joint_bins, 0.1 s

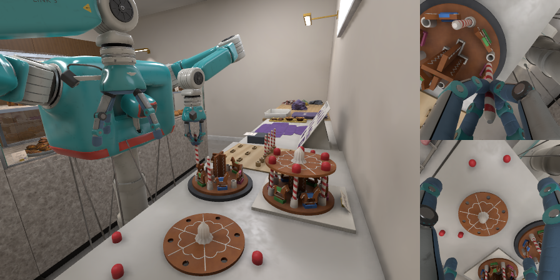R joints 78 71 -51 129 107 -100 -13, 334 -246 1136, 0 0 -100, 0 100 0, 126, tips 0 -73 123, 72 0 123, 0 72 123, -72 0 123. L joints 105 37 -94 125 -83 67 1, 295 65 1025, 0 0 -100, -25 -97 0, 5, tips 0 8 123, 9 0 123, 0 -10 123, -9 0 123. Torso joints 516. Base. Camera 671 -536 1224, -45 85 -27, 89 45 -5

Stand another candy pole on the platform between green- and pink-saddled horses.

128 128 128 128 128 128 128 255 128 128 128 128 128 128 128 128 128 128 128 128 126 126 126 129 123 126 131 0 128 128 128 128 128 128 128 128 128 128 128 128 128 128 128 128
